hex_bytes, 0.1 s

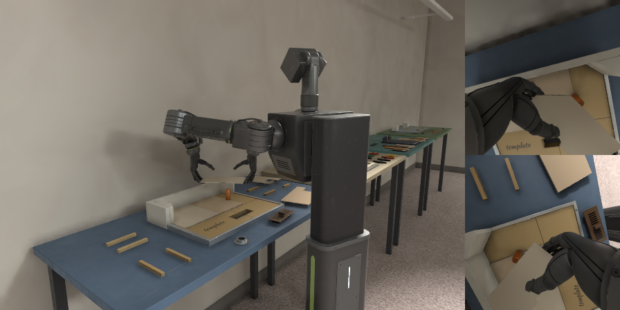R 30 389 1509, -78 60 16, 58 80 -14, 61, tips 13 3 105, 17 76 105, 4 77 106, -10 77 103, -23 78 91. L -122 389 1516, 78 60 -18, 59 -80 -12, 62, tips 13 -2 105, 17 -77 105, 3 -76 106, -10 -77 102, -23 -78 91. Base. Camera 527, 0 19 98, 100 2 0

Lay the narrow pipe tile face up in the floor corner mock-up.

83F89476A8018BB88B3E480080080080F7FD7FF8008008008008008008008008008D28668B08057348A23A5800800800800800800800800800800800800800800800800800800
